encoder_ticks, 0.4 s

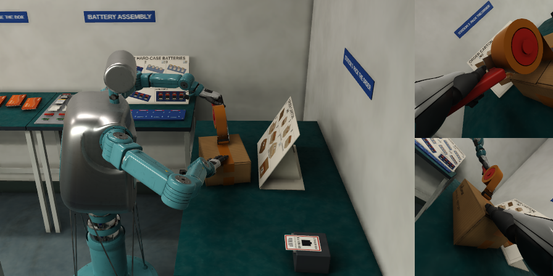R joints 84 59 -97 125 28 -26 49, 485 -103 49, 24 28 -93, 61 70 37, 33, tips 56 104 74, 27 146 93, 5 157 97. L joints 92 71 -78 104 76 -37 14, 609 304 170, 30 -16 -94, -86 38 -34, 0, tips 64 -97 78, 21 -42 76, 5 -42 69. Torso joints 222. Base. Camera 73 -1706 1066, 21 87 -45, 97 -24 -1
3006,2715,944,3470,2366,1748,2608,33,56,104,74,27,146,93,5,157,97,3092,2851,1161,3231,2917,1625,2213,0,64,-97,78,21,-42,76,5,-42,69,222,0,0,2048

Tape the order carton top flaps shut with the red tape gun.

3016,2706,933,3465,2383,1731,2603,17,54,105,75,26,140,100,3,150,106,3058,2879,1145,3119,3171,1698,1954,0,65,-96,79,22,-42,71,6,-44,62,221,0,0,2048
